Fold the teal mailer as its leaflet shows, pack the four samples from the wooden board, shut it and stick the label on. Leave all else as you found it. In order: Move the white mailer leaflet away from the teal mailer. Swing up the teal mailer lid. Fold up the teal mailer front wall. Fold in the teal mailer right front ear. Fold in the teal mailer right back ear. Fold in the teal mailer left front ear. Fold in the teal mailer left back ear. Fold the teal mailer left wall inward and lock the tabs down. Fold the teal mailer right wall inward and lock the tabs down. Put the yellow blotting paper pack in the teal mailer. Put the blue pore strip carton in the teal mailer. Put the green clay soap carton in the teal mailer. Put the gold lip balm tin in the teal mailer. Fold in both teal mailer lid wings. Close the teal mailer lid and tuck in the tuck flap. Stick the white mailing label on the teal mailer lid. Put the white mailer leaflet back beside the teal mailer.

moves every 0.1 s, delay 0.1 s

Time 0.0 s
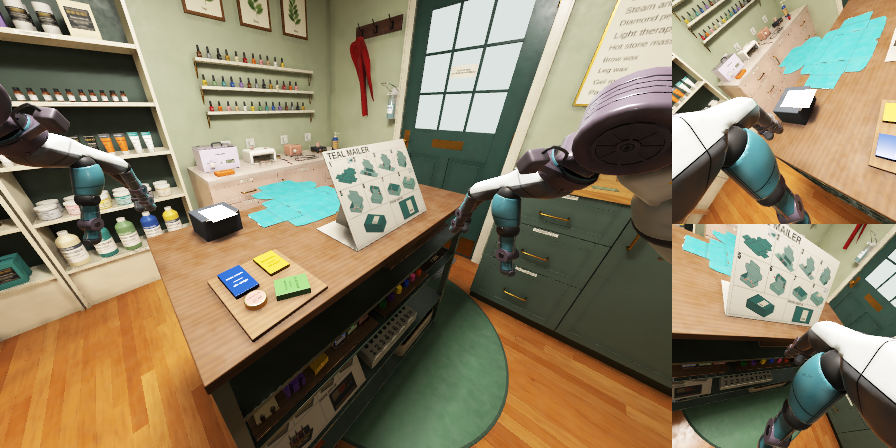C528 R571559342500600500490500599119t521486652i530630654m506630655e659566268 L393550350500600499509499400119t522514652i530370654m506370654e341559246 E495528

hold
R500499500 L500498500
R500495500e501493498 L500495500e502499502
R500490500e502487497 L500490500e503497503
R500485500e502481496 L500485499e504492503
R500482499e501479497 L500481499e504488503
R500476499e501475497 L500476500e504483503
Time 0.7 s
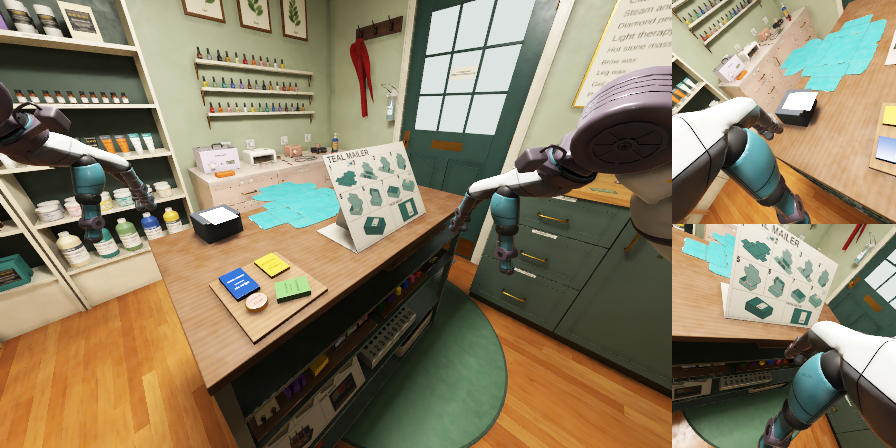C528 R571559343500600500490500599119t521486652i530630654m506630655e659563269 L393550351500600500509500400119t522514652i530370654m506370654e342560249 E495528

R500473499e500474498 L500474500e504482504
R500470500501500500500e499473500 L501470500e505480505
R500470500e499473500 L500470500501500500500e505479505
R500473500e500475499 L500473500e503479502
R500478500e500477498 L500478500e502481500
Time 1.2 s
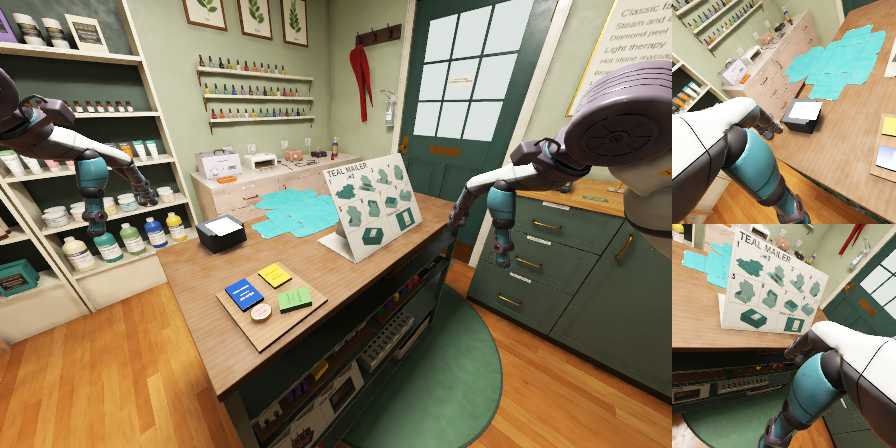C528 R571557346500600500490500599119t521486652i530630654m506630655e658562271 L393547354500600500510500400119t522514652i530370654m506370654e344562253 E495528

R500479500e500478498 L500479500e503481501
R500477500e500477498 L500477500e503480502
R500477500e500476498 L500477500e503479501
R500476500e500476498 L500476499e502478501
R500477500e500477498 L500477499e502479500
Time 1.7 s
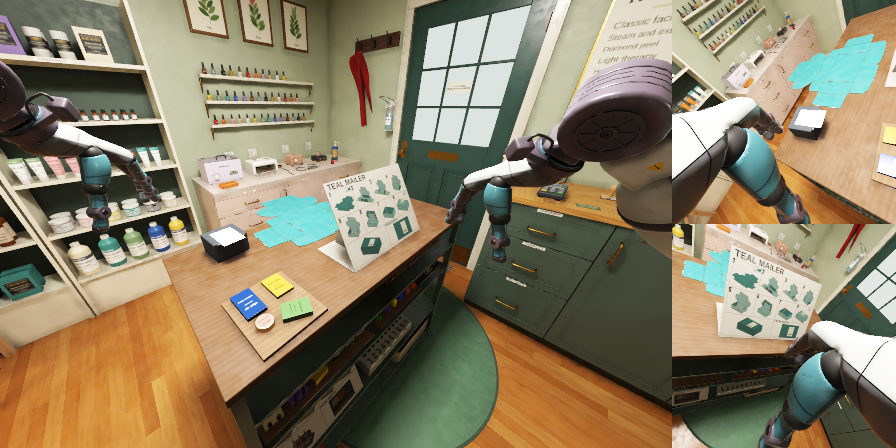C528 R570557349500600500490500599119t521486652i530630654m506630655e658562273 L392547356500600500509500400119t522514652i530370654m506370654e345563257 E495528

R500477500e500477497 L500477500e502479500
R500476500e500476496 L500476500e503478500
R500475500e500474496 L500475500e503476499
R500474500e501473495 L500474500e503475499
R500474499501500500500e501472494 L500474500e503475498
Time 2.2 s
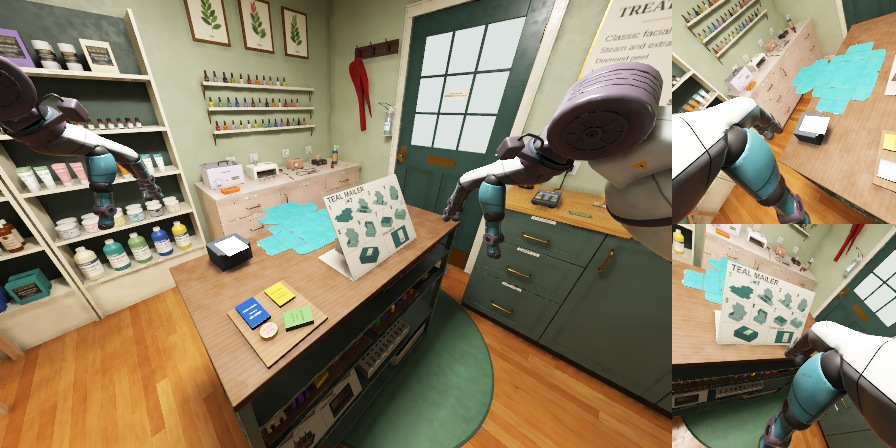C528 R570557352500600500489500599119t521486652i530630654m506630655e657562276 L392548360500600500509500400119t522514652i530370654m506370654e346564260 E495528

R500474499e501471494 L500474499501500500500e502474497
R500477500e501474494 L500477499e502476496
R501478500e500475494 L500477499e503477496
R500476500e500473493 L500476500e504475497
R500474499e500471493 L500474500e504473496
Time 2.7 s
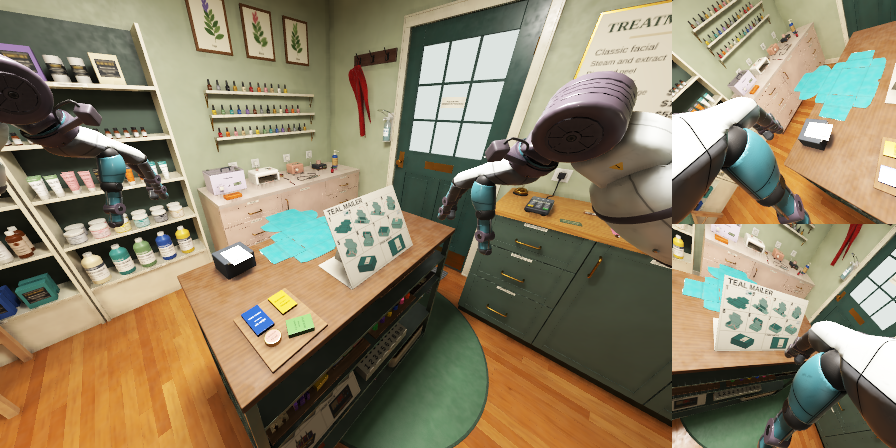C528 R570559358500600501489499599119t521486652i530630654m506630655e657562279 L392549365500600501510501400119t522514652i530370654m506370654e347566264 E495528

R500475499e500472492 L500476499e504474495
R500477499e499473491 L500477499e505475495
R500478500e499472490 L500478500e506475494
R500479500e499472490 L500479501e507475493
R500483501e499474489 L500483501e507477492
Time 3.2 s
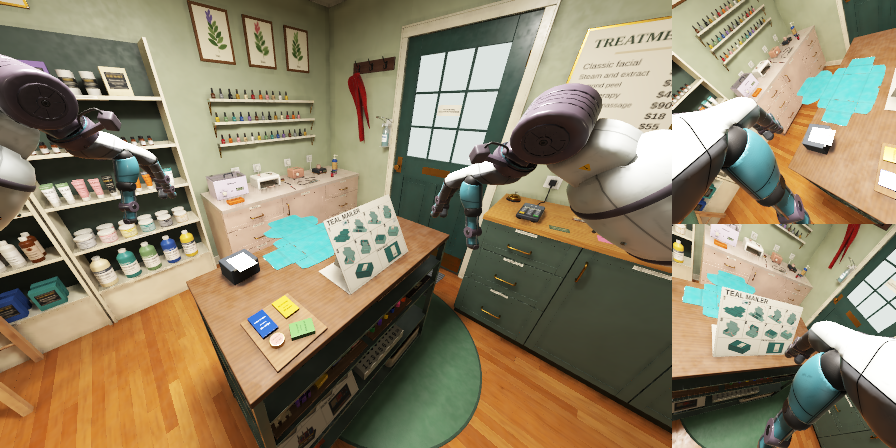C528 R569562367500600501489499599119t521486652i530630654m506630655e655562284 L391552374500600501509501400119t522514652i530370654m506370654e349568271 E495528

R500488501e498477488 L500489501e508481491
R500493501499500500500e498484491 L500495501499500501500e507488494
R500499501e499492495 L500500502e506495498
R500505502e499500499 L500506502499500500500e504503502
R500502502500500500500e500501500 L500502502
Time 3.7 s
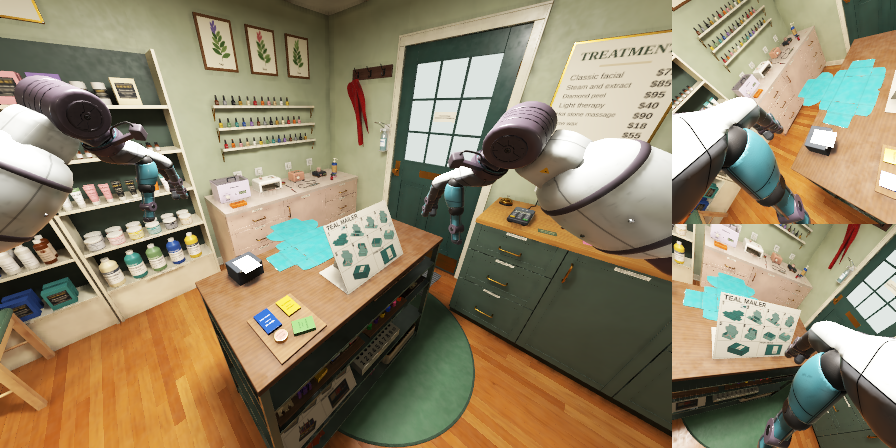C528 R568568378500600499489501599119t521486652i530630654m506630655e653565291 L389559385499600499509499400119t522514652i530370654m506370654e351573279 E495528

R500496501
L500496499
hold
L501497499500500500500
B501499500
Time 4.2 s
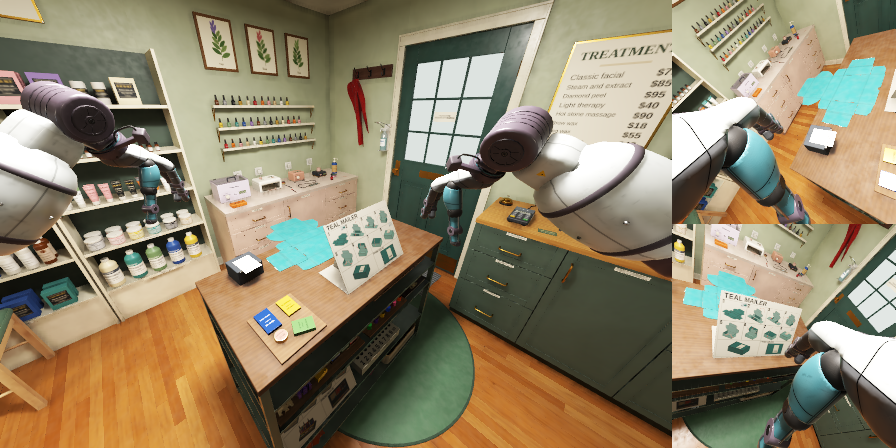C528 R568568378500600500489500599119t521486652i530630654m506630655e653565291 L389558385500600500509500400119t522514652i530370654m506370654e351573279 E495528

B503497501
B505495501
B507492502
B509490502
B512487503
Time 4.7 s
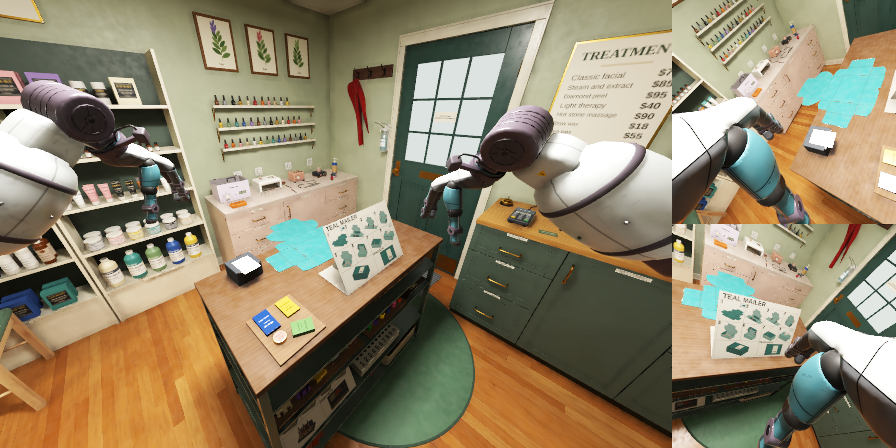C528 R568567378501600500489500599119t521486652i530630654m506630655e654565291 L390558385500600499509499400119t522514652i530370654m506370654e352573279 E495528

B515485503
B517482504
B519480505
L500500501 B521478506
B523476506
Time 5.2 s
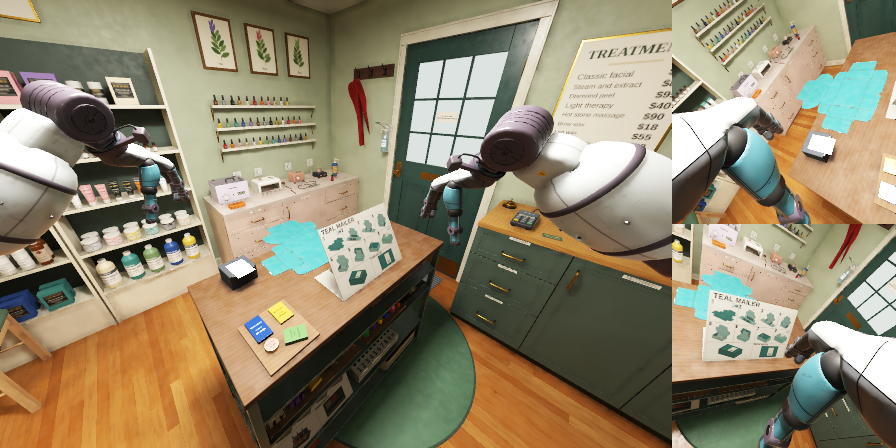C528 R568567377501600500489500599119t521486652i530630654m506630655e654565292 L390558385500600499509499400119t522514652i530370654m506370654e352573280 E495528

B524474506
B526472506
B528470507
B531468507
B532466508
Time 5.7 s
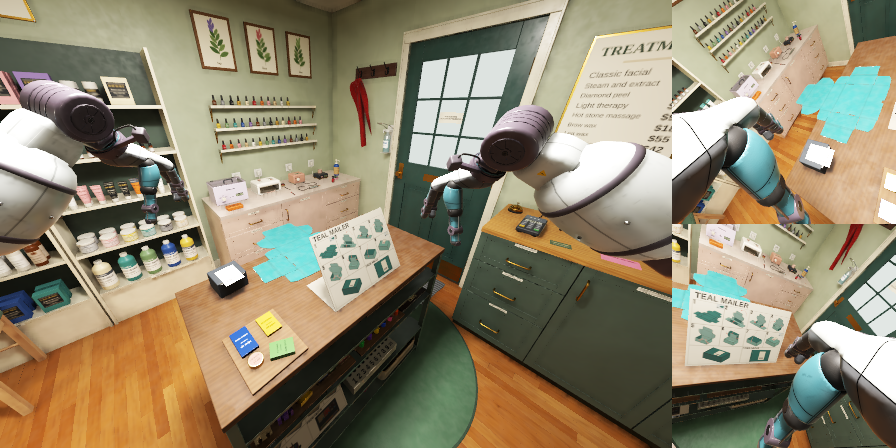C528 R568567378501600500489500599119t521486652i530630654m506630655e655565293 L390558385500600500509500400119t522514652i530370654m506370654e353573280 E495528

B533465508
B535463509
B536462509
B537461509
B538460509
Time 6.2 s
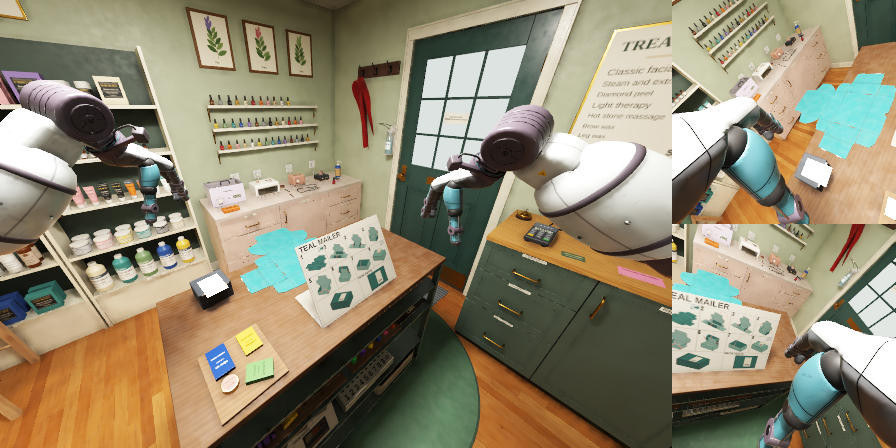C528 R568567377500600500489500599119t521486652i530630654m506630655e655565293 L389558385500600500509500400119t522514652i530370654m506370654e353573280 E495528

B539459510
B540458510
B540458510
B541457510
B541457510
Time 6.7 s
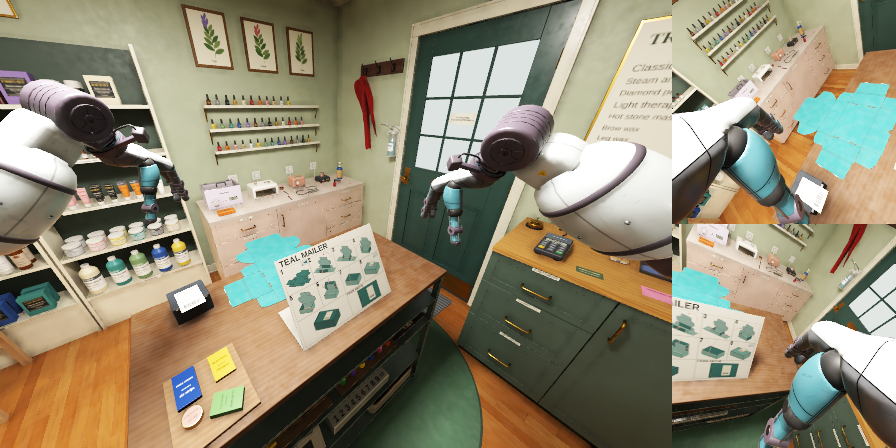C528 R568567377500600500489500599119t521486652i530630654m506630655e655565293 L389558385500600500509500400119t522514652i530370654m506370654e353573280 E495528

B542456510
B541456510
B541456510
B541457510
B541457510
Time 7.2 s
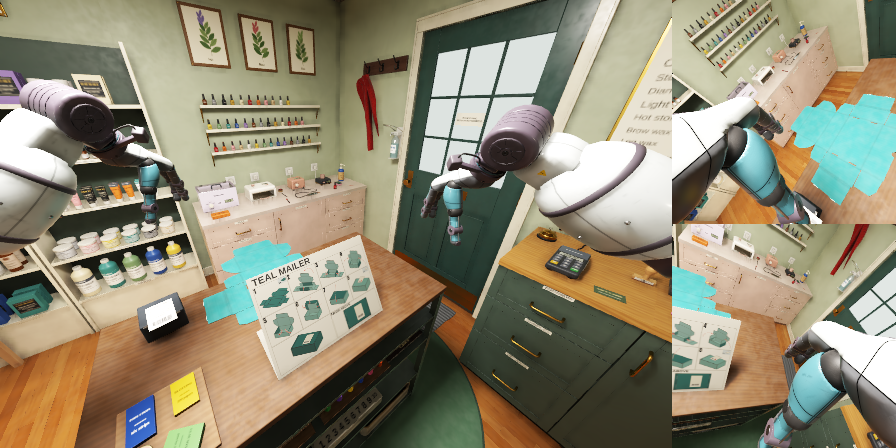C528 R568567377500600500489500599119t521486652i530630654m506630655e655565293 L389558385500600500509500400119t522514652i530370654m506370654e353573280 E495528

B541458510
B540458510
B539459510
B538460509
B537461509
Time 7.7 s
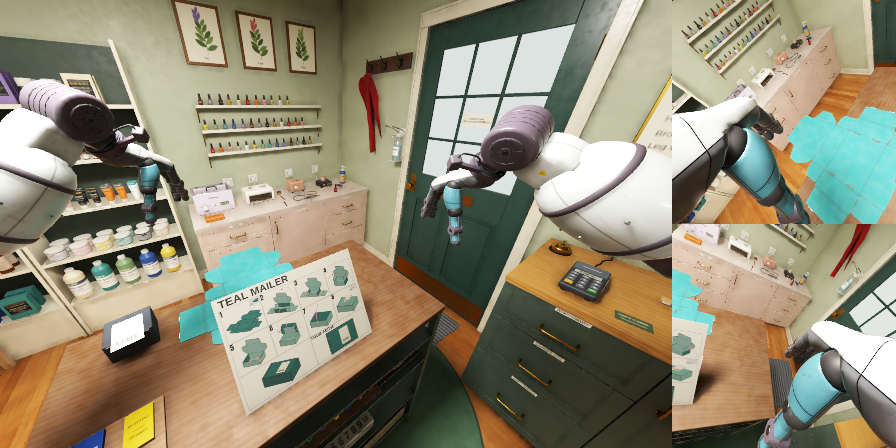C528 R568567377500600500489500599119t521486652i530630654m506630655e655565293 L389558385500600499509500400119t522514652i530370654m506370654e353573280 E495528

B536462509
B534464509
B533465508
B532467507
B530468507
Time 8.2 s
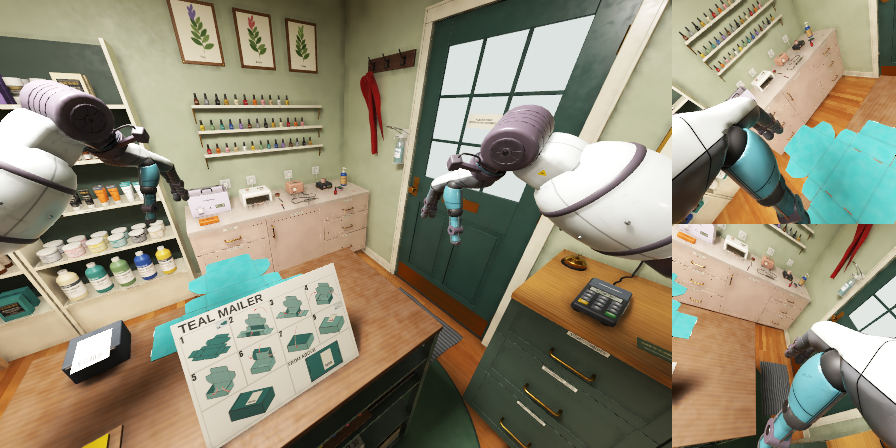C528 R568567377500600500489500599119t521486652i530630654m506630655e655565292 L390558385500600499509500400119t522514652i530370654m506370654e352573280 E495528

B528470507
B526472507
B525474506
B523476506
B521478505
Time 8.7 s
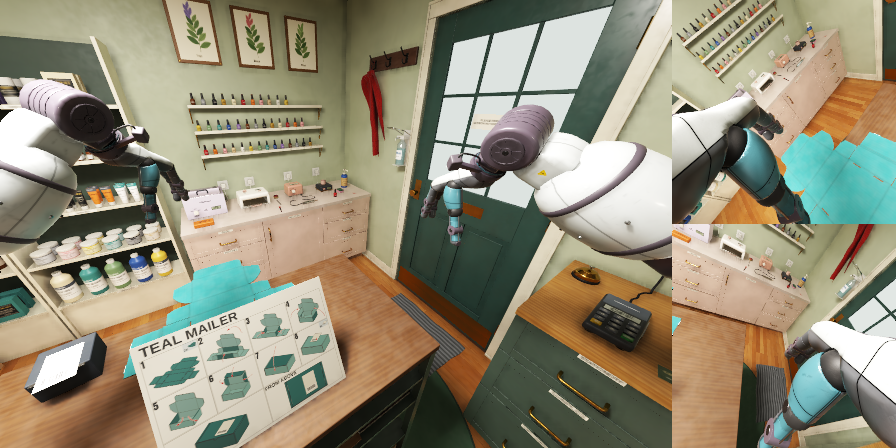C528 R568567377500600500489500599119t521486652i530630654m506630655e654565292 L389558385500600500509500400119t522514652i530370654m506370654e352573279 E495528

B518481505
B516483504
B514485504
B512487503
B510490502
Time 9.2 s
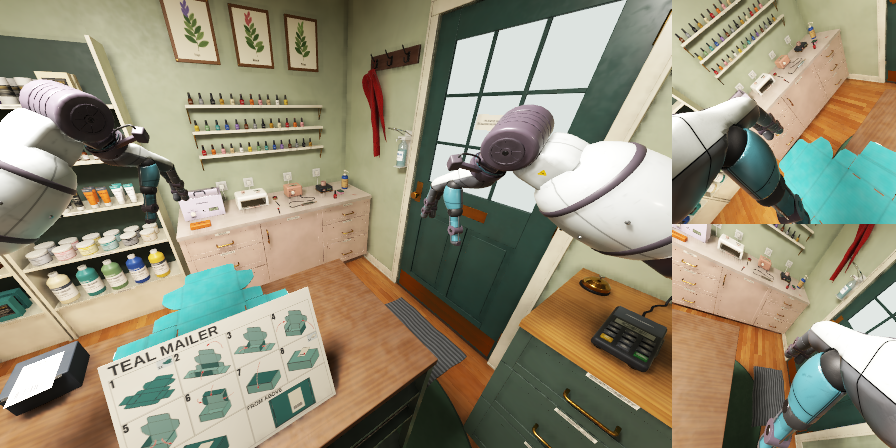C528 R568567377500600500489500599119t521486652i530630654m506630655e654565291 L389558385500600500509500400119t522514652i530370654m506370654e351573279 E495528

B507492501
B505495501
hold
hold
hold
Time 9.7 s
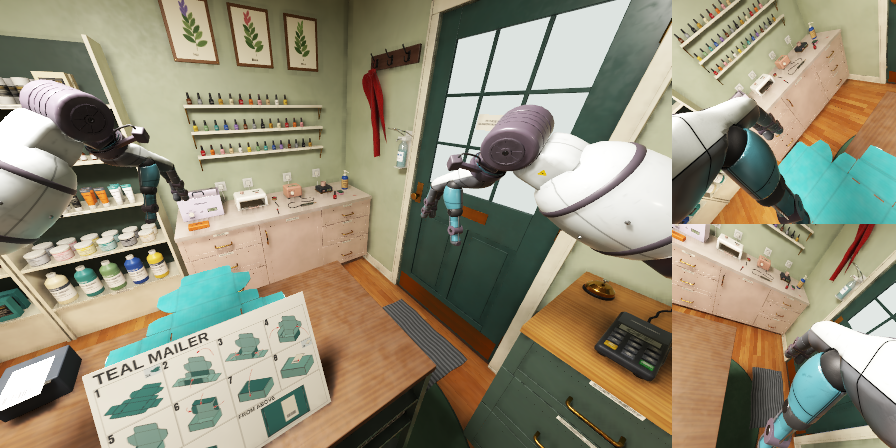C528 R568567377500600500489500599119t521486652i530630654m506630655e653565290 L389558385500600499509499400119t522514652i530370654m506370654e351572278 E495528

hold
hold
hold
E504504
E522524
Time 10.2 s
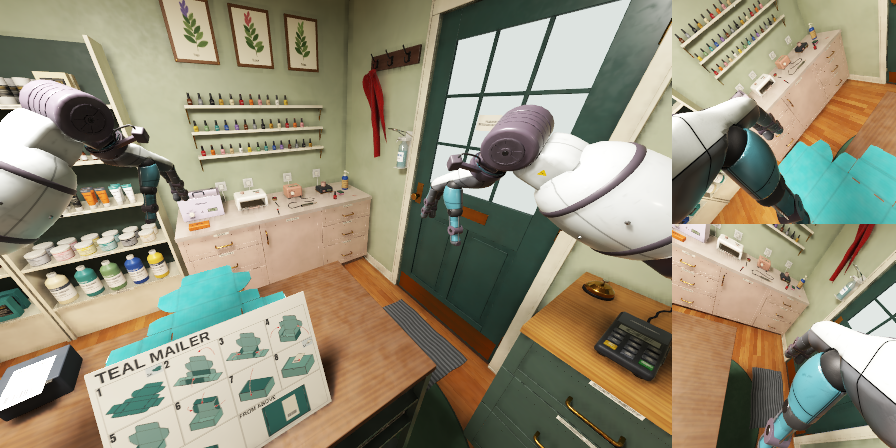C528 R568567377500600500489500599119t521486652i530630654m506630655e653565290 L390558385500600500509500400119t522514652i530370654m506370654e351573279 E495528

E548552
E571576
E576581
E558561
hold
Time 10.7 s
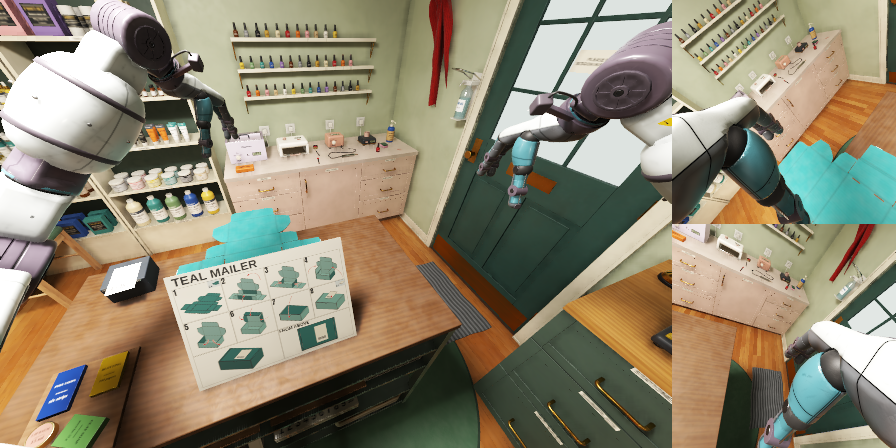C544 R605561357500600500516500599119t521486652i530630654m506630655e665558251 L435552411500600500483500401119t522514652i530370654m506370654e370566319 E510544

hold
hold
hold
hold
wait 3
L501503501
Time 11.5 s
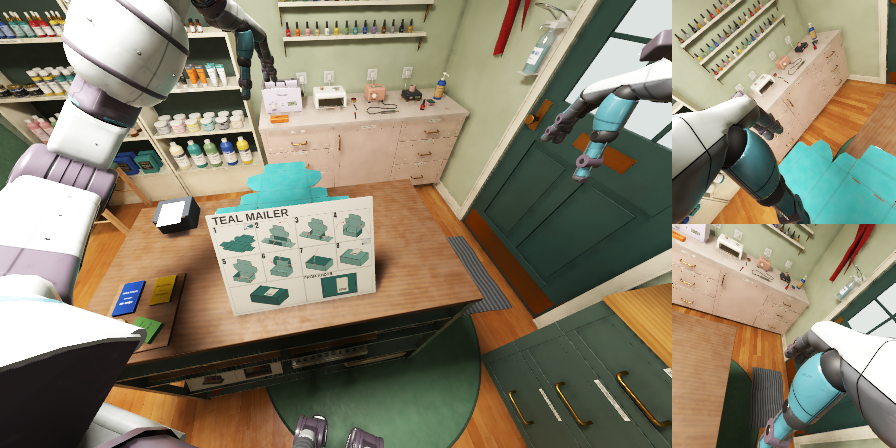C549 R615559350500600500523500597119t521486652i530630654m506630655e666557239 L450550417500600500475500403119t522514652i530370654m506370654e378564330 E514549

L502506502499501501500e498497499
L503511504498502502500e497494499
L504514506498503502500e495492498
L505520507498504502500e494493498
L503524508497504502500e493492497
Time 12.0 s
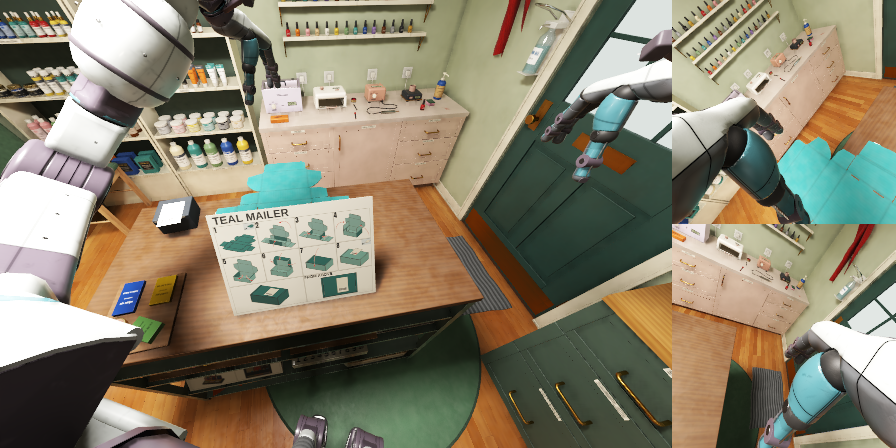C549 R615559350500600500523500597119t521486652i530630654m506630655e666557239 L451556419497600497472496404119t522514652i530370654m506370654e376562329 E514549

L501528508496504502500e492490496
L499531508496504502500e491488495
L496537509496504502500e490488494
L492541509496503502500e489488493
L488544509495502502500e488487492
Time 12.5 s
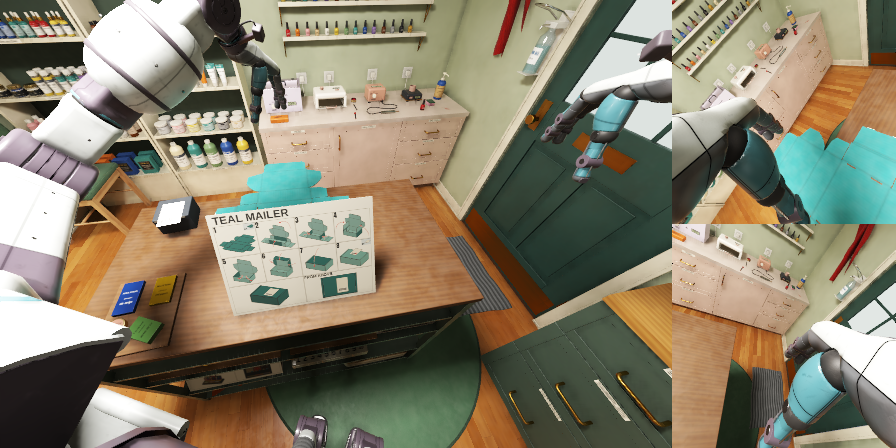C549 R615559350500600500523500597119t521486652i530630654m506630655e666557239 L450573423491599490466487407119t522514652i530370654m506370654e372556327 E514549

L483547507494502501500e487487491
L477550506494501501500e486488490
L472550505495500501500e486488489
L467551504495499500500e486488488
L462551502495498500500e486489487
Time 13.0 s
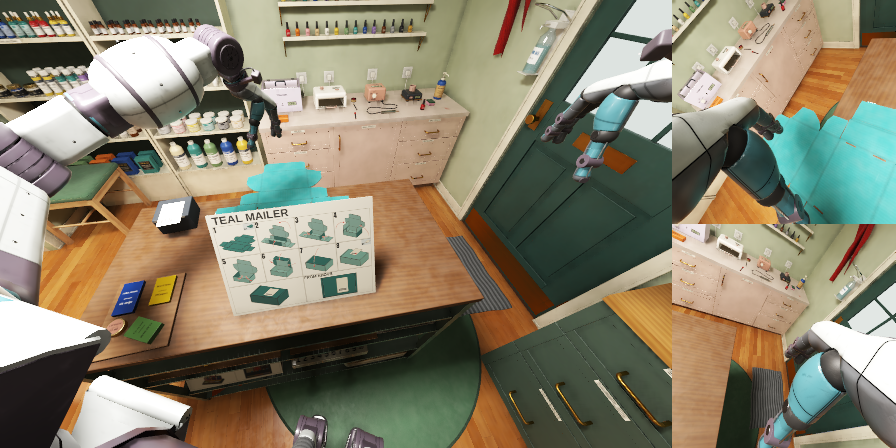C549 R615559350500600500523500597119t521486652i530630654m506630655e666557239 L438597425489597479465477409119t522514652i530370654m506370654e366550323 E514549

L458551500495497500500e485490487
L456549498496496500500e485491486
L453547496496495500500e486492486
L452541495497495500500e487491486
L452539493498495500500e488493487
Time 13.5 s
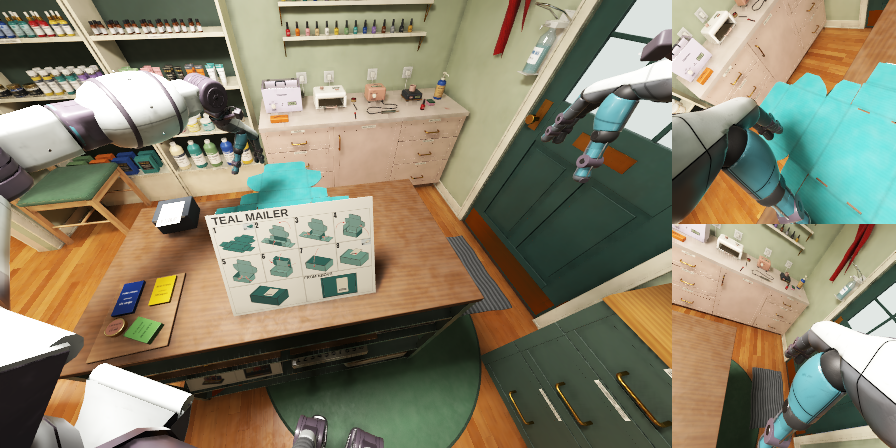C549 R615559350500600500523500597119t521486652i530630654m506630655e666557239 L416621424490595471471469409119t522514652i530370654m506370654e360545316 E514549

L454538491498495500500e488495487
L457532492499495500500e489496488
L460528492499495500500e491496489
L465525492499495500500e492497490
L470519492499496500500e494497492
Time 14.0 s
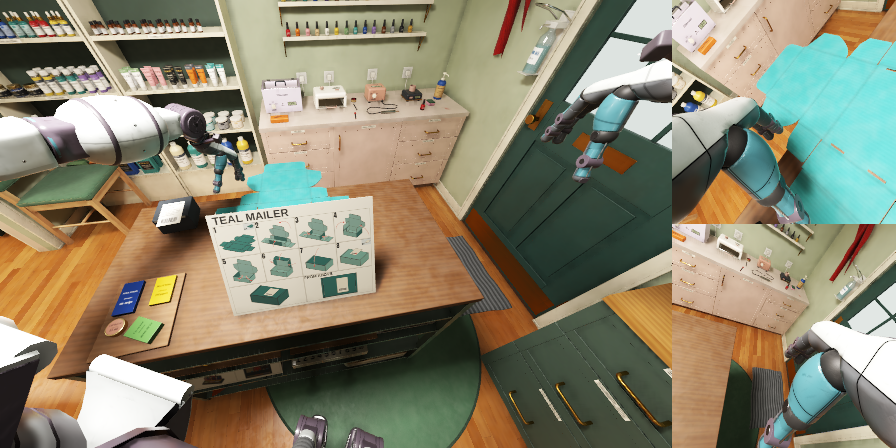C549 R615559350500600500523500597119t521486652i530630654m506630655e666557239 L395637419493594467478467408119t522514652i530370654m506370654e355543311 E514549

L475517492499497501500e495499494
L482510495500498501500e496498495
L490506497
L496503499
hold
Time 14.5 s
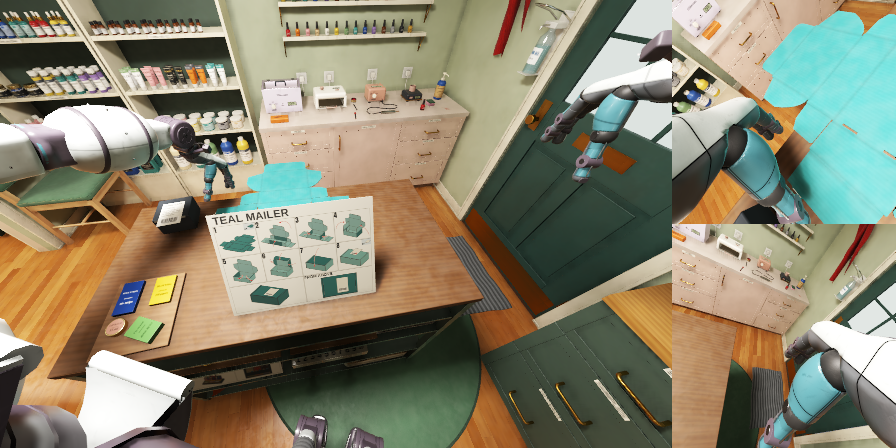C549 R615559350500600500523500597119t521486652i530630654m506630655e666557239 L387642417493594466482466408119t522514652i530370654m506370654e353543309 E514549

hold
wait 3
R498500501500500501500
R495501502500500502500
R490502504501500504500
R485503506501500506500e499500503
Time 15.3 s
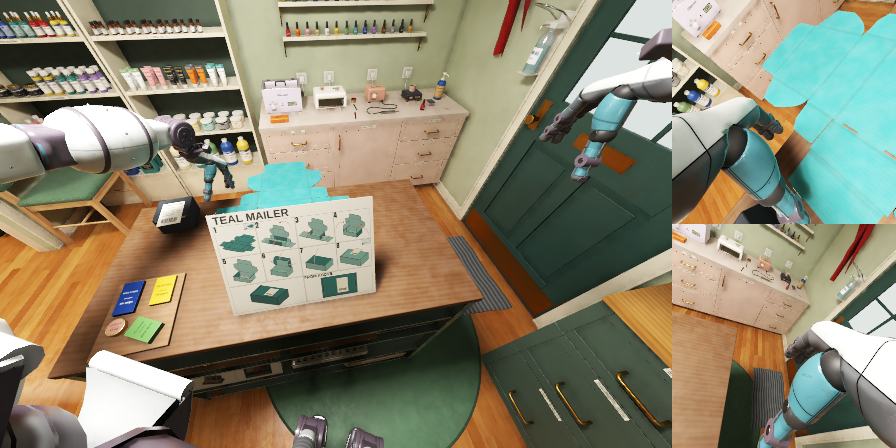C549 R613559350499600500524501597119t521486652i530630654m506630655e666557240 L387642417493594466482466408119t522514652i530370654m506370654e353543309 E514549

R480503507501500508500e499498504
R476502508501500511500e499499505
R471504509501500513500e498501507
R466504510501500515500e498502508
R461501511501500517500e497501509
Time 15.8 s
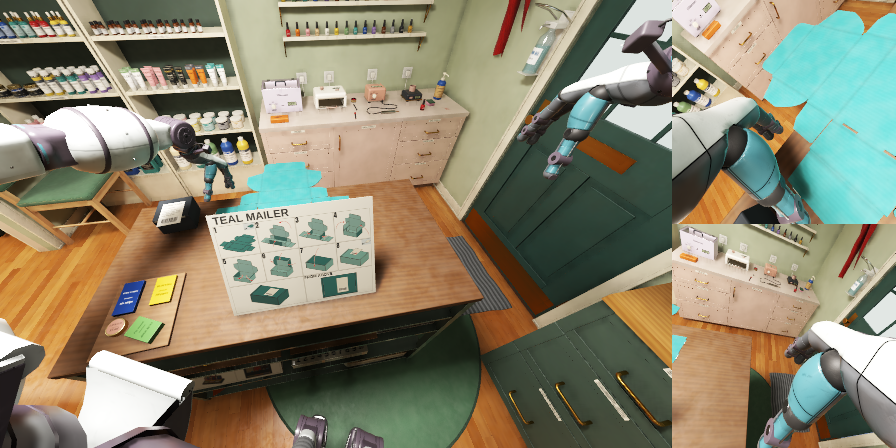C549 R601561354482598501523503597119t521486652i530630654m506630655e665557243 L387642416493594466482466408119t522514652i530370654m506370654e353543309 E514549

R457501510500501520500e497501510
R453499510499501522500e496501511
R450499509497502524500e496501513
R448496509496503526500e495501513
R445495508494504528500e495501514
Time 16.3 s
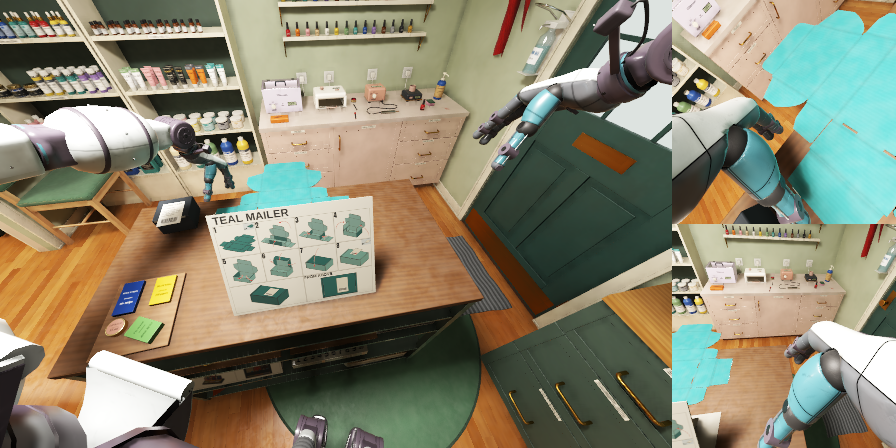C549 R576560359449586499523514596119t521486652i530630654m506630655e663558250 L387642417493594467482466408119t522514652i530370654m506370654e353543309 E514549

R443490507492504530500e494501515
R443488506489505532500e494501516
R443485505487505533500e493501517
R445483505484506534500e493500517
R446479506481507536500e492499518
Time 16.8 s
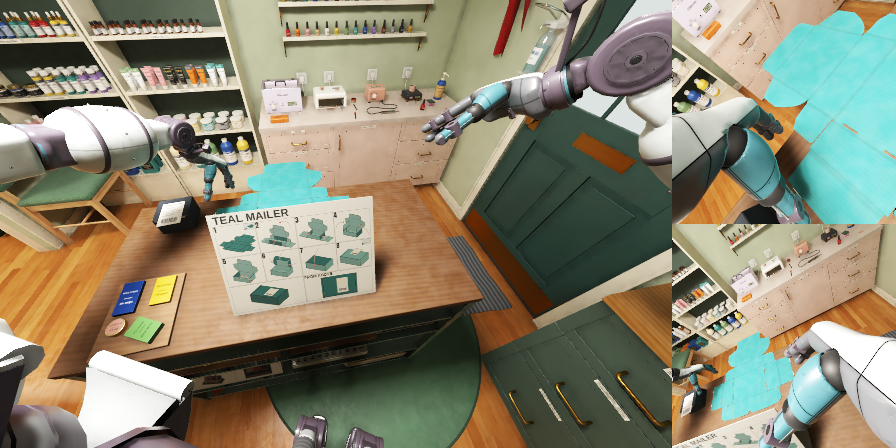C549 R546553361413548492515542589119t521486652i530630654m506630655e659557259 L387642416493594466482466408119t522514652i530370654m506370654e353543309 E514549

R450479507477508536500e491499519
R453478509475509536500e490499520
R457478512472509536500e490499520
R461479515469509537500e489498521
R466481518465509537500e488497521
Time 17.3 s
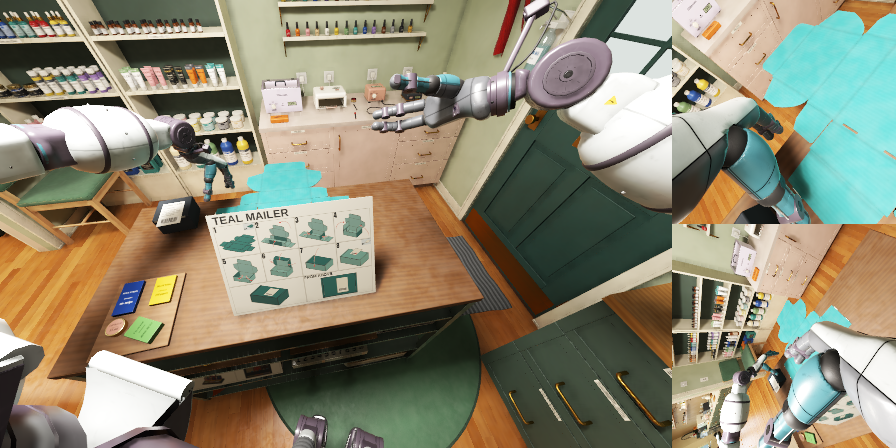C549 R521540366401487499489578562119t521486652i530630654m506630654e654556269 L387642416493594466482466408119t522514652i530370654m506370654e353543309 E514549

R470486521463510536500e488496521
R474491525460510535500e487495522
R478499529458510534500e486495522
R481505531457510534500e485493522
R484513533456511533500
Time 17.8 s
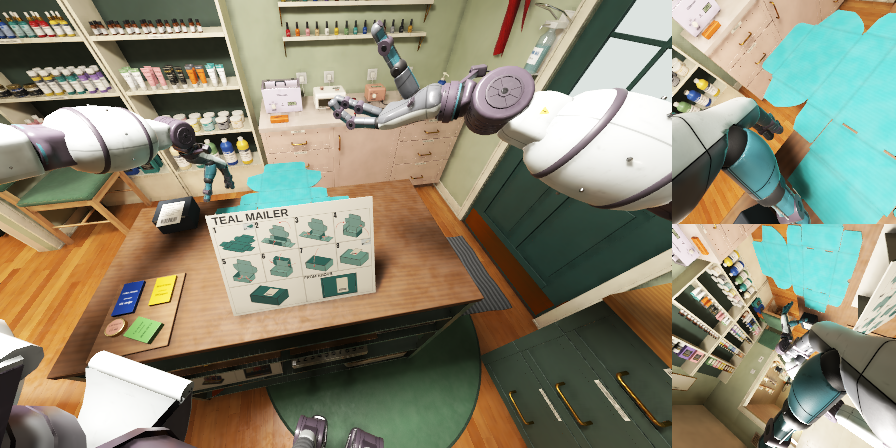C549 R509533380427445540444582510119t521486652i530630654m506630654e647554281 L387642417493594466482466408119t522514652i530370654m506370654e353543309 E514549

R488523533454512532500
R490530533454513532500
R491535532454515532500
R491539531454516532500e480487524
R489533529456517532500e477483527
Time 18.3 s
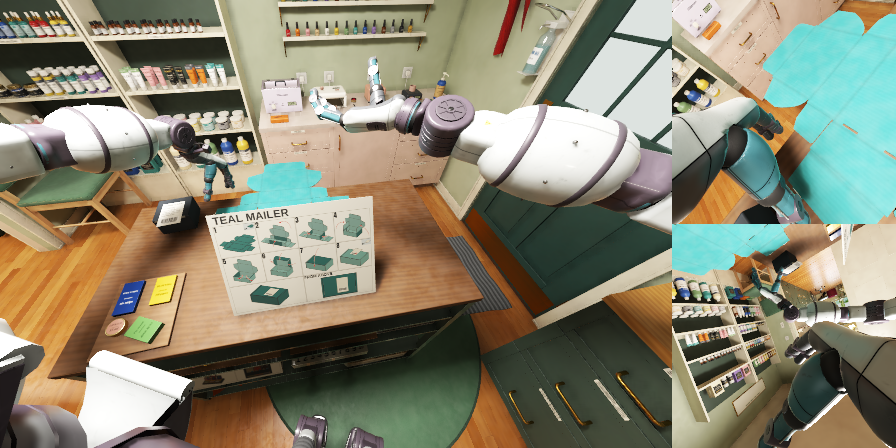C549 R504547399469469590407531479119t521486652i530630654m506630654e638551292 L387642417493594466482466408119t522514652i530370654m506370654e353543309 E514549

R484522526460516530500e474482528
R479511521465515527500
R475502516469514524500
R471501511470514521500
R470503506471513519500
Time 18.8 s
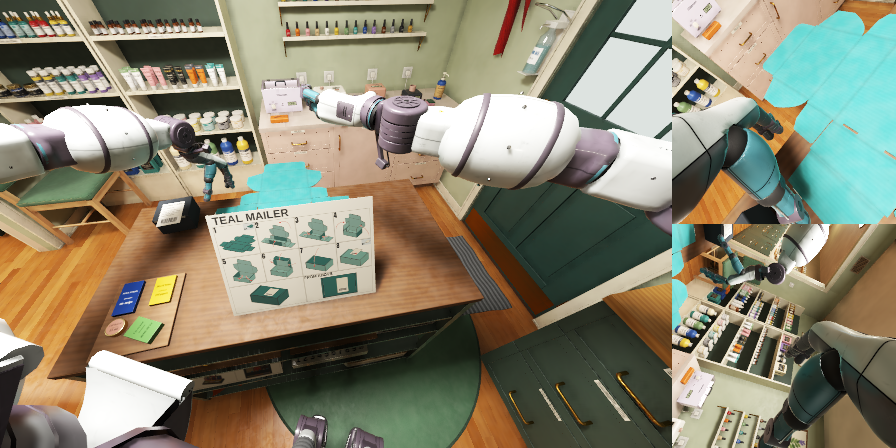C549 R496557410497523597403477503119t521486652i530630654m506630654e624544305 L387642417493594466482466408119t522514652i530370654m506370654e353543309 E514549

R470505501471513518500e467483524
R473509498471514516500e468484521
R477512496472515514500e469483519
R482514495472516512500e471483516
R488517493472517511500e473485514
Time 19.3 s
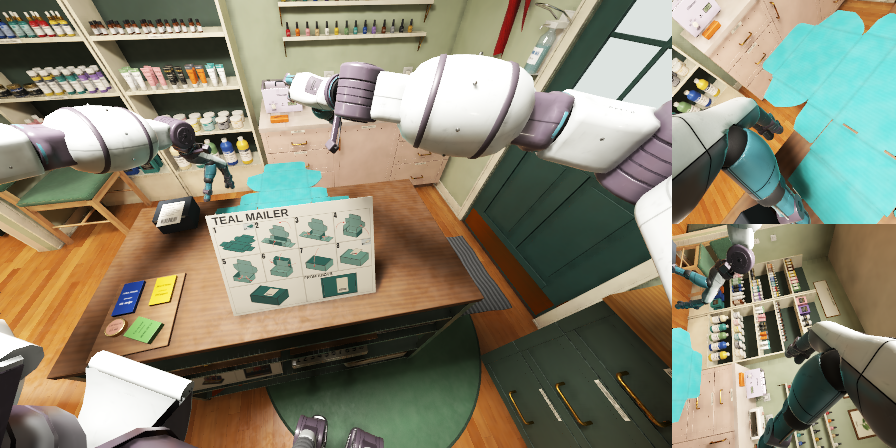C549 R484564409506568573418462542119t521486652i530630654m506630654e608536316 L387642417493594466482466408119t522514652i530370654m506370654e353543309 E514549

R491515492473517509500e475485512
R492514489474517507500e476484510
R493513486475516506500e477485509
R492511483476516505500e478485508
R492509480477515503500e478487508
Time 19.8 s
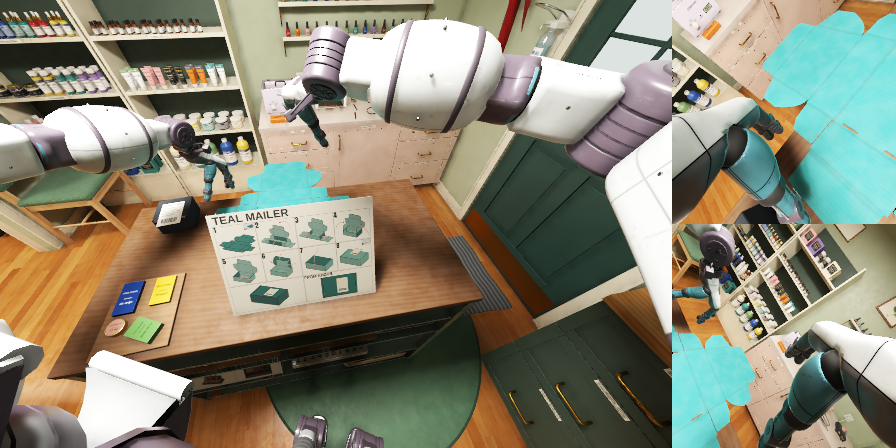C549 R479573402510594533440480577119t521486652i530630654m506630654e596529321 L387642417493594466482466408119t522514652i530370654m506370654e353543309 E514549

R491507478478515502500e478487507
R491504478479514502500e479487506
R490502476481512501500e480488505
R491501477482511500500e482489504
R491499476483510499500e482490504
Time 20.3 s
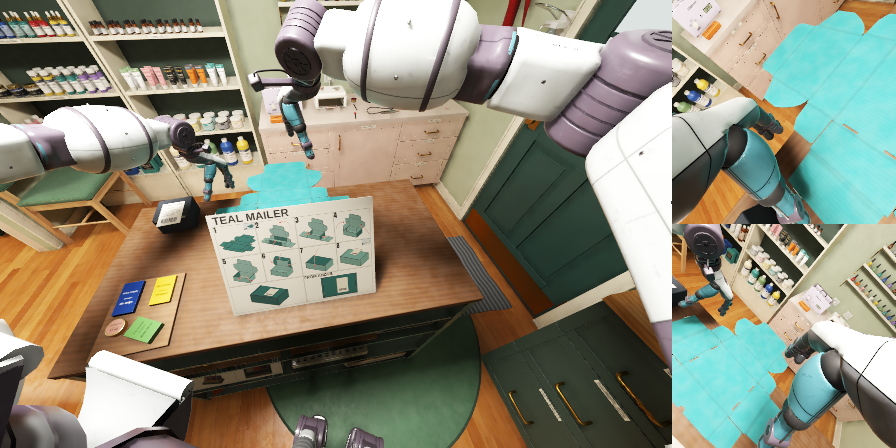C549 R475576389511599495461509591119t521486652i530630654m506630654e586523323 L387642416493594466482466408119t522514652i530370654m506370654e353543309 E514549

R492498478484510499500e483491503
R492497478485509499500e485492503
R493495480487508499500e486492503
R493495481488506498500e487493502
R494495483489505498500e488494502
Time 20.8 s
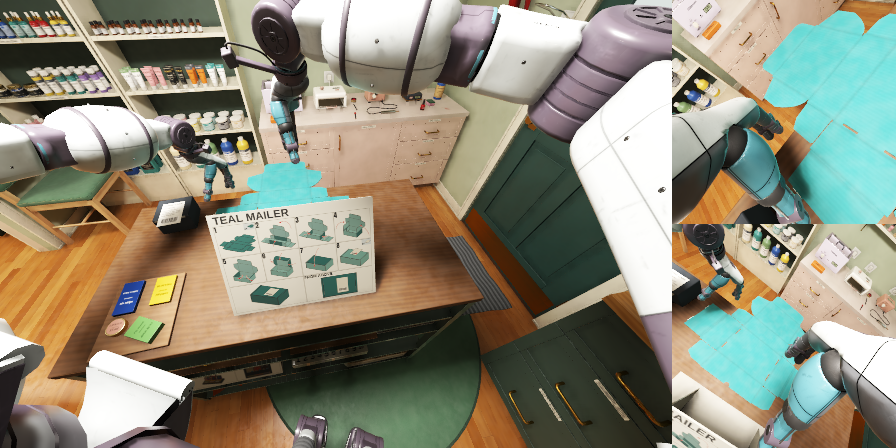C549 R471575376509594468476533591119t521486652i530630654m506630654e579520325 L387642416493594466482466408119t522514652i530370654m506370654e353543309 E514549

R495495485491505498500e490494501
R496497487492504499500e492496501
R496497490494503499500
R497496492495503499500
R498498493496502499500
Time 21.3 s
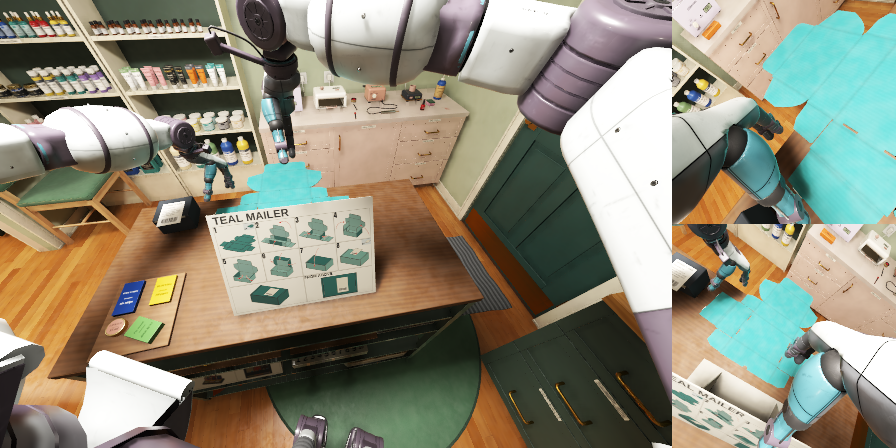C549 R469572369509589455483546587119t521486652i530630654m506630654e575517325 L387642417493594466482466408119t522514652i530370654m506370654e353543309 E514549

hold
R500499499
hold
hold
R500505497t500502501i500498501m500497500 L500502500t500498501i500502501m500503500
R501510494t500506501i500496501m500498500 L500504500t500494501i500504501m500502500
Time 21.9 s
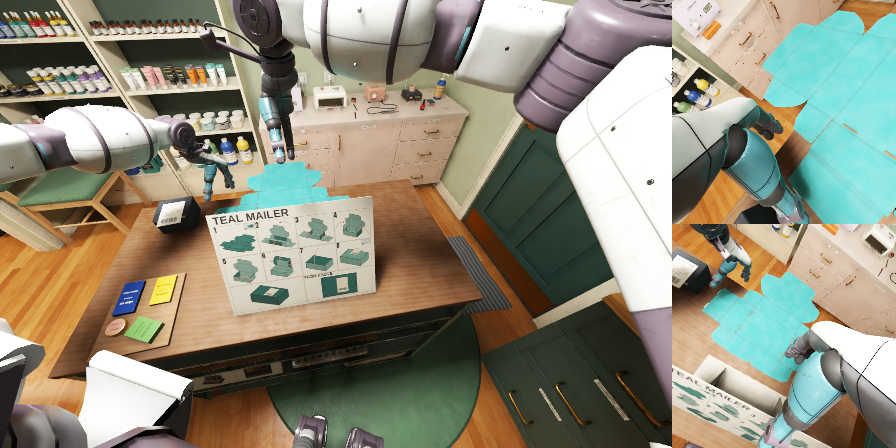C549 R469572367509587452485549586119t521487652i530629654m506630654e575518325 L387642417493594466482466408119t522513652i530371654m506370654e353543309 E514549

R501514492t500501500i500499500m500499500 L500506500t500499500i500501500m500501500
R502514493t500502500i500498500m500497500 L500505500t500498500i500502500m500503500
R502513493t500503500i500495500m500495500 L500505500t500496500i500505500m500505500
R501513493t500506501i500493501m500495500e504503500 L500505500t500494501i500507501m500505500
R501513493t500506500i500494500m500495500 L500505500t500494500i500506500m500505500
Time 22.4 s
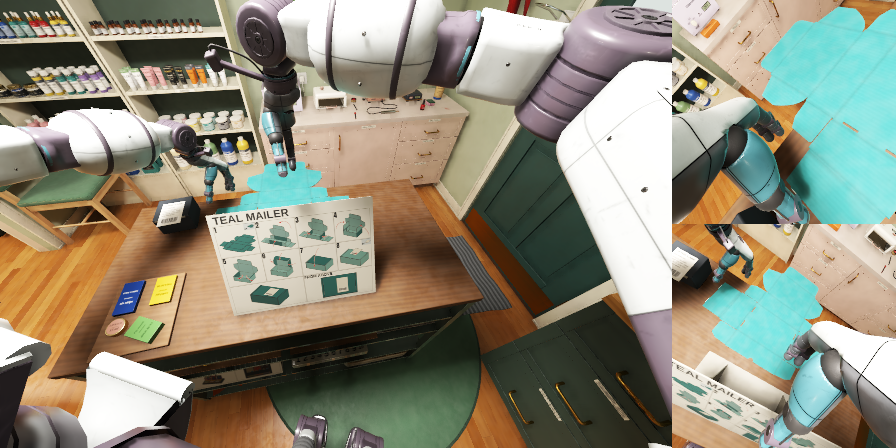C549 R469579364508587452485549586109t522493653i530622655m506624654e578521325 L387645416493594466482466408109t522506653i530378655m506376654e353544309 E514549

R501513493t500506500i500495500m500495500 L500505500t499495500i500505500m500505500
R501513492t500505500i500496500m500495500 L500506500t499495500i500504500m500505500
R501513493t500504500i500496500m500495500 L500505500t500496500i500504500m500505500
R501514493t500504500i500496500m500495500 L500505500t500496500i500504500m500505500
R501514493t500505500i500496500m500495500 L500505500t500495500i500504500m500505500
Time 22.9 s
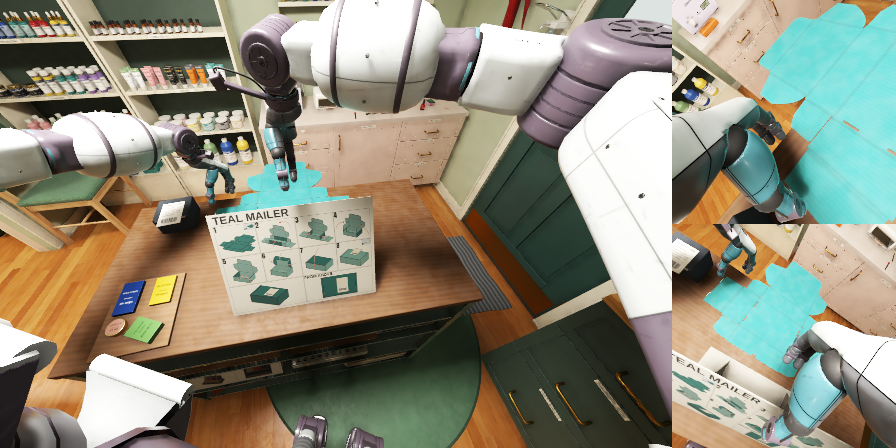C549 R470586360509587452485549586094t522501653i530614655m506617654e580524325 L387648416493594466482466408094t521499653i530386655m506384654e354545310 E514549

R501513493i500496500m500495500 L500506500t500496500i500504500m500505500
R502512493t500506500m500498500 L500505500t500493501i500504500m500502500
R501508496t500513500i500493500m500496500 L500503500t501486500i500508500m500504500
R501503498t500501500i501500500m500499500 Lt500499500i500501500m500501500
Ri500501500m500499500 Lt500504500i500498500m500501500
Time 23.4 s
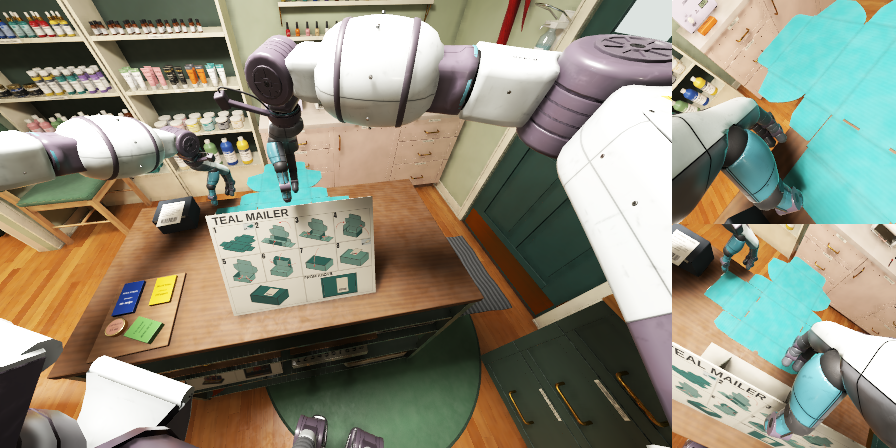C549 R470590357509587452485549586077t522512653i530608655m506611654e581526325 L387650416493594466482466408076t522487653i530393655m506389654e354545310 E514549

Rt499493500
hold
R500502499t500501500i500498500m500497500 Lt500496500i500504500m500504500
R500505497499500500500t500507500i500497500m500498500 Lt500492500i500508500m500507500
R501508496t500502500i500499500m500499500 Lt500491500i500504500m500505500
R502509495t500503500i500497500m500497500 Lt500497500i500504500m500505500
